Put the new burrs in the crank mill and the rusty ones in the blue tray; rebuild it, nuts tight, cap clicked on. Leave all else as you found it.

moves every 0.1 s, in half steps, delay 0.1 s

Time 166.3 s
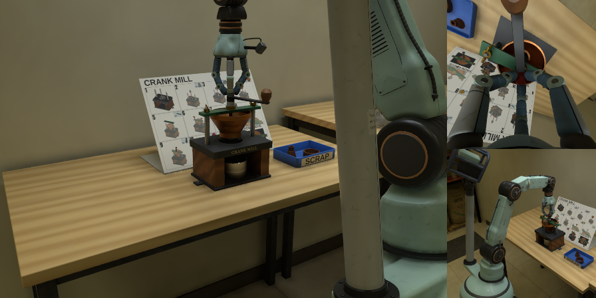C518 R507547517500600500412500452015t500484646i513507647m487507646e562472450

R500476500t500496500i503502500m496502500
R503456499t500489499i510506499m490506499
R504438495t500480500i518511500m482510500
R513428479t500484500i516509500
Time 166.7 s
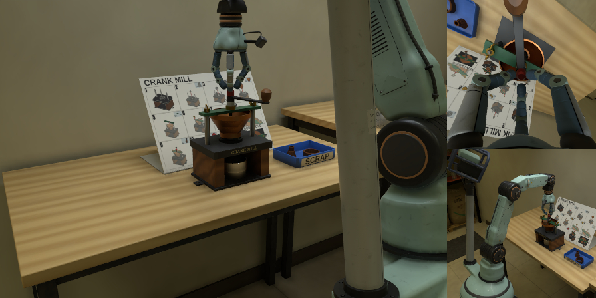C518 R507542517500600500412500452025t500478646i517510647m483510646e562472449

R523428464i510506500
R530442451m496503500
R530460451
R524474462
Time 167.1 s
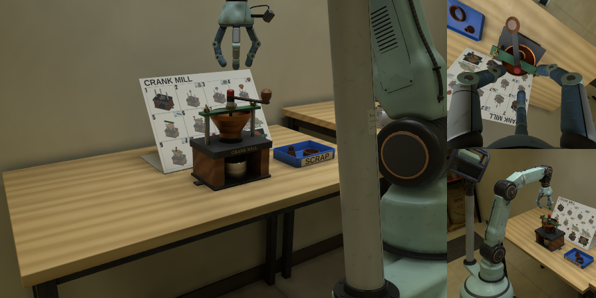C518 R511527510499600500412500452058t500462646i532519647m468518646e567468443

R514484477
R505494491
hold
R500500500
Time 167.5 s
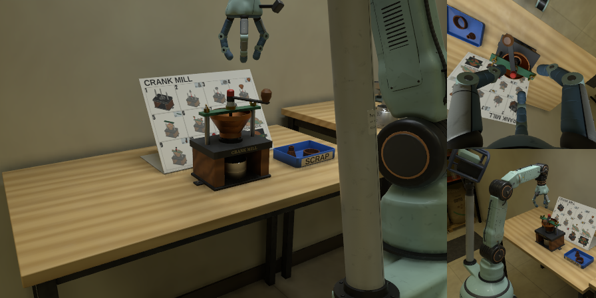C518 R515523504500600500412500452059t500462646i533519646m467519646e572466438

hold
hold
hold
hold
